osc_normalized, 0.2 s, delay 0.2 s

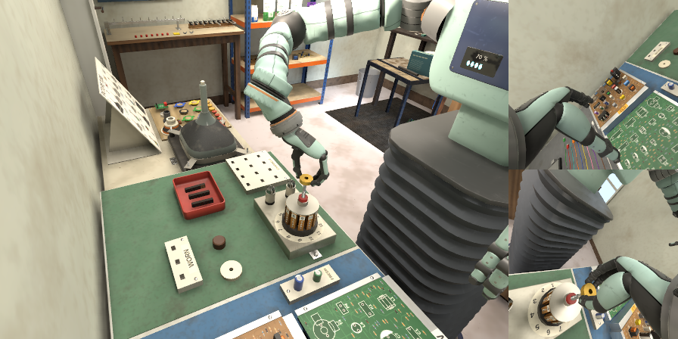R 387 -110 170, -1 0 -100, -57 82 0, 20, tips 13 22 104, 20 53 105, 5 56 105. L 397 244 317, 0 0 -100, -100 0 0, 81, tips 13 10 103, 18 -89 104, 3 -90 105. Base. Camera 715 301 562, -36 -72 -59, -90 43 2

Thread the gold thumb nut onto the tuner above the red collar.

[0.002, -0.001, -0.030, 0.000, 0.000, 0.000, 0.86, 0.000, 0.000, 0.000, 0.000, 0.000, 0.000, 0.000, 0.000, 0.000, 0.000, 0.000, 0.000, 0.000, 0.000, 0.000, -1.00, 0.000, 0.000, 0.000, 0.000, 0.000, 0.000, 0.000, 0.000, 0.000, 0.000, 0.000, 0.000]
